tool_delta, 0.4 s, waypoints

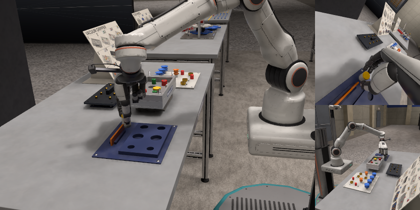R -127 427 1002, 0 100 1, -18 -1 98, 39, tips 21 36 177, 34 96 179, 9 97 178, -14 57 94, -30 56 85. Base. Camera 468, -1 37 93, 100 4 0

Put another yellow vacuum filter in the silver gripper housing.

R500500500500500500488t500506500i500493500m500495500r500499499l500499499 B500500500
